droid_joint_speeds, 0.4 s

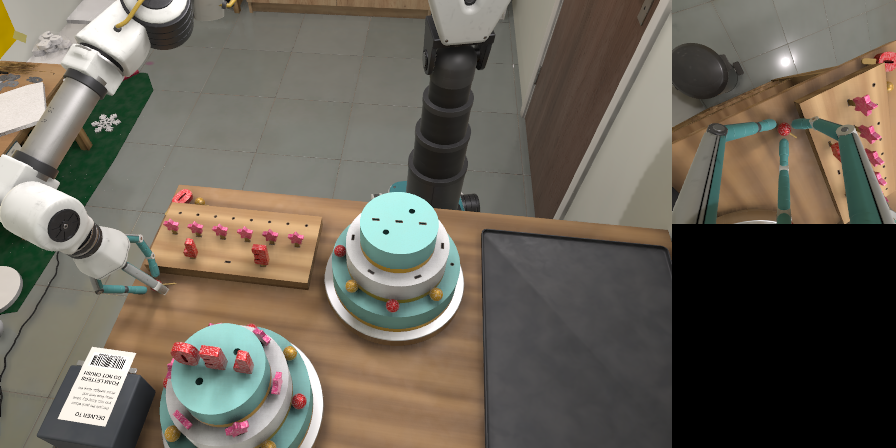R joints 91 67 -123 40 -63 83 34, 453 -659 842, -20 14 -97, -38 90 21, 28, tips 0 -21 199, 17 10 199, -18 10 199. Torso joints 374. Base. Camera 962 -319 1638, -61 1 -79, 8 100 -4

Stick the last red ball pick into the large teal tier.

[0.00, 0.00, 0.00, 0.00, 0.00, 0.00, 0.00, 0.87, 0.000, 0.013, 0.000, -0.013, -0.008, 0.000, 0.010, -0.005, 0.000, 0.000, 0.000, 0.000, 0.000]
